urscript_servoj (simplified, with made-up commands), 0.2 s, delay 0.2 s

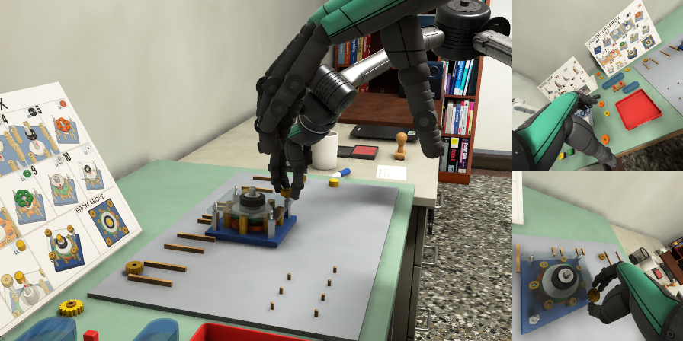R joints 136 51 -124 113 -112 86 -68, 560 -266 77, 0 0 -100, 63 -78 0, 28, tips 14 25 124, 24 68 125, 6 68 125, -10 40 60, -21 40 54. L joints 114 82 -51 126 93 -101 43, 423 292 307, 0 0 -100, -100 0 0, 96, tips 15 12 123, 21 -106 124, 4 -106 125, -13 -107 122, -28 -104 102. Torso joints 130. Base. Camera 401 732 408, 21 -94 -28, -98 -22 1
right: servoj([2.3721, 0.8963, -2.1662, 1.9660, -1.9609, 1.5045, -1.1939])
right: rq_move(180)
right: set_thumb([0.014, 0.025, 0.124])
right: set_index([0.024, 0.068, 0.125])
right: set_middle([0.006, 0.068, 0.125])
right: set_ring([-0.010, 0.040, 0.060])
right: set_little([-0.021, 0.040, 0.054])
left: servoj([1.9919, 1.4258, -0.8844, 2.2011, 1.6197, -1.7564, 0.7560])
left: rq_move(0)
left: set_thumb([0.015, 0.012, 0.123])
left: set_index([0.021, -0.106, 0.124])
left: set_middle([0.004, -0.106, 0.125])
left: set_ring([-0.013, -0.107, 0.122])
left: set_little([-0.028, -0.104, 0.102])
set_torso([0.130])
set_base([0.000, 0.000, 0.0000])

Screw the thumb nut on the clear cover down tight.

right: servoj([2.4031, 1.2137, -2.1762, 2.0667, -1.9975, 1.0114, -2.1036])
right: rq_move(196)
right: set_thumb([0.015, 0.030, 0.124])
right: set_index([0.024, 0.064, 0.125])
right: set_middle([0.007, 0.064, 0.125])
right: set_ring([-0.010, 0.041, 0.066])
right: set_little([-0.022, 0.039, 0.060])
left: servoj([1.9918, 1.4256, -0.8847, 2.2012, 1.6185, -1.7565, 0.7557])
set_base([0.000, 0.000, -0.0001])
